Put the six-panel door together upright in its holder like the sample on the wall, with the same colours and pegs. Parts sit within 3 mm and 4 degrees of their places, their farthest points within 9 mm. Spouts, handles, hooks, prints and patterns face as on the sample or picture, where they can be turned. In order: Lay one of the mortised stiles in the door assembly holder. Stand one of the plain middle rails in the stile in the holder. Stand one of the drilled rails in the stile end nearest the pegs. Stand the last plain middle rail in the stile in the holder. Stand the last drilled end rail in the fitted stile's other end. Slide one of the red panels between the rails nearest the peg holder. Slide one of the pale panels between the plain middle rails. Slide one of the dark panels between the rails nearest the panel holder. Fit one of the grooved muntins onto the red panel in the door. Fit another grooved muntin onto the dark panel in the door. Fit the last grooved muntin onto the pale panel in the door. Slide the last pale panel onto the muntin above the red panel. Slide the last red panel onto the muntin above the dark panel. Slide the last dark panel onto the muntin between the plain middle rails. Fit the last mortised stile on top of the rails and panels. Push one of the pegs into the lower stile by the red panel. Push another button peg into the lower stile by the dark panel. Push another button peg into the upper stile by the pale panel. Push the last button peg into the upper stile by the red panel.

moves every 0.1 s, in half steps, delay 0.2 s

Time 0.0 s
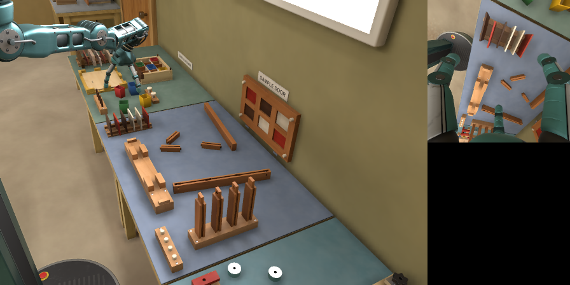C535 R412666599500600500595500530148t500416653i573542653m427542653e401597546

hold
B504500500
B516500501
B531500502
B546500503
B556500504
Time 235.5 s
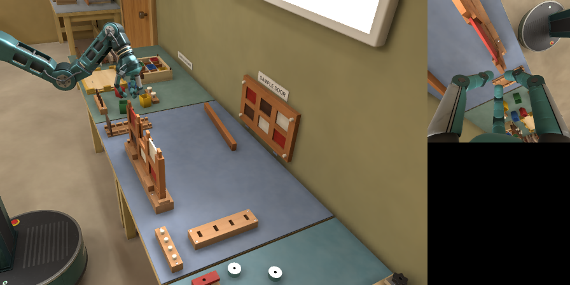C535 R421663572496600499417497556024t500480652i518510653m483510653e361646569

R434568570499500502500
R435574563
R434576561499500502500
R433580558498500504500
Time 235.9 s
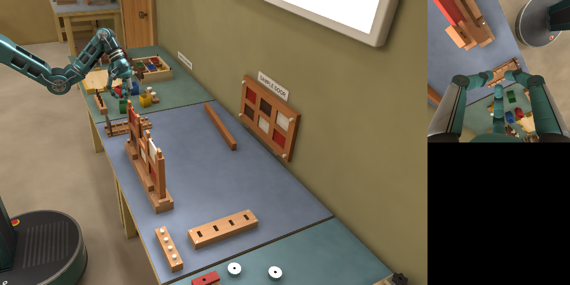C535 R408675588495600499417497556024t500480652i518510653m483510653e350656577

R433582554
R437584549
R443582543499500502500
R456572534
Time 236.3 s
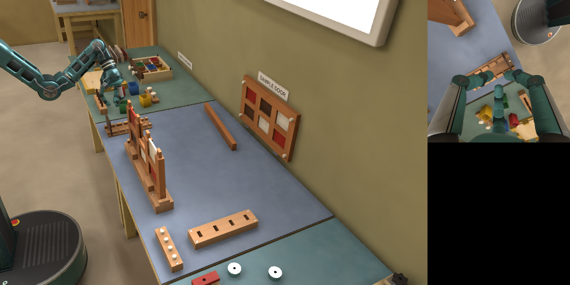C535 R394692600494600498417496556024t500480652i518510653m483510653e336665580

R470558523
R486538511
R495524502
R500512500
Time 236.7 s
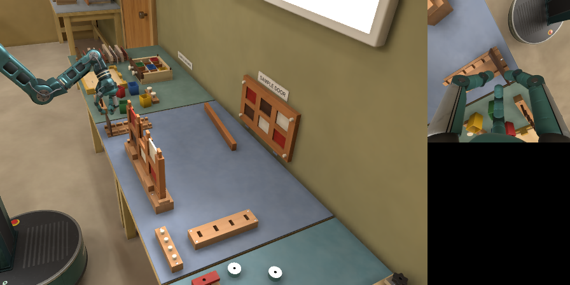C535 R386705606493600497417496556024t500480652i518510653m483510653e327670580

R500508500
hold
hold
hold
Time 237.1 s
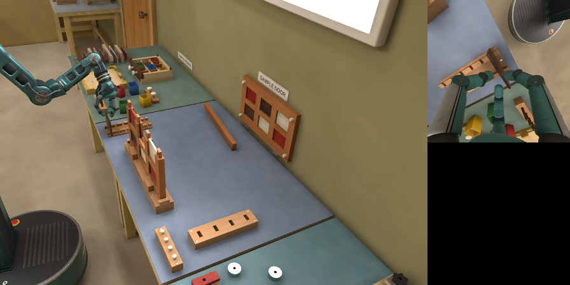C535 R386708606493600497417496556024t500480652i518510653m483510653e326670579

R501514498
R502530496498500499500
R502532496
R500524500
hold
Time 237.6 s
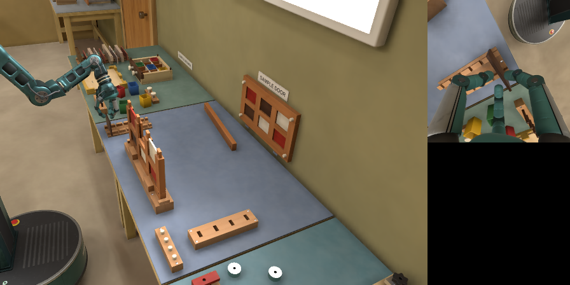C535 R386711606493600497417496556024t500480652i518510653m483510653e325671579

R500504500
hold
hold
R500500500
Rt500503500i497499500m503498500
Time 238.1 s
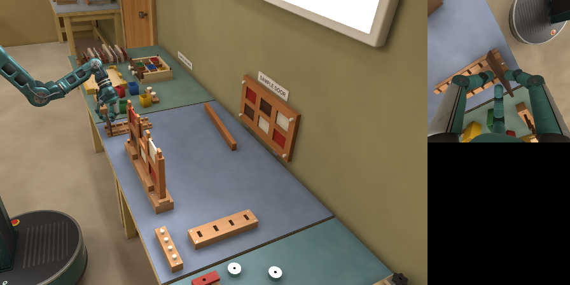C535 R386714606493600496417497556024t500480652i518510653m483510653e325671578

Rt500505500i496497500m505497500
Rt500505500
Rt500505500i495497500m505497500
Rt500505500i495497500m505497500
Rt500505500i495497500m505497500
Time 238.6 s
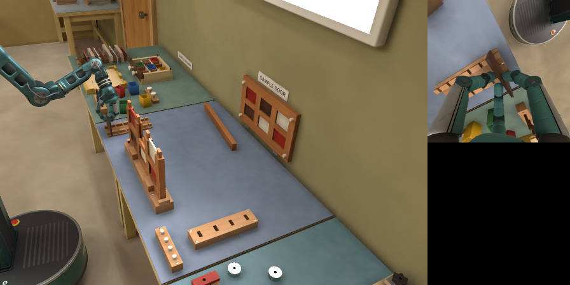C535 R386714606494600496417497556014t500485652i514508653m487508653e325671578

Rt500505500i499500500m505497500
Rt500506500m506497499
Rt500506500m506497499
Rt500505497i490494495m508496495
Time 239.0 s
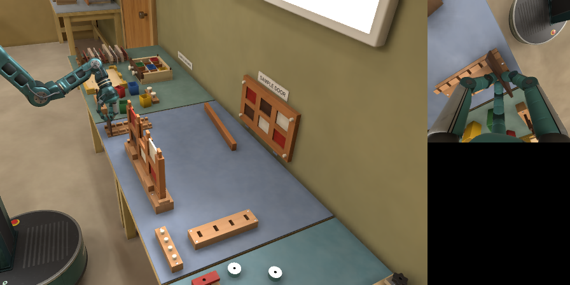C535 R386714606494600496417497556007t500490653i513507654m491505654e325671578

Rt500514491i477487486m519489486
Rt500523483i467481475m529483474
Rt500525482i465480471m531482471
R500492500
